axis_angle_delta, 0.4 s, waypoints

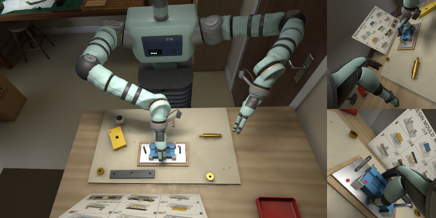R 569 1 926, 0 -4 -100, 100 -1 0, 49, tips 13 8 105, 20 70 106, 6 70 105. L 505 300 1046, 0 0 -100, -86 50 0, 81, tips 13 10 103, 20 -89 104, 5 -90 105. Base. Camera 907 63 1683, -59 -7 -81, -2 100 -7

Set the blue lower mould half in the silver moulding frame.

right position: 0.0 0.0 -0.8; gripper: 3.5; thumb: 0.4 4.1 -1.3; index: -0.2 -2.1 -0.4; middle: -0.1 -2.2 -0.6
left position: 0.0 0.0 0.0; thumb: 0.0 0.0 0.0; index: 0.0 0.0 0.0
base: 0.0 0.0 0.0
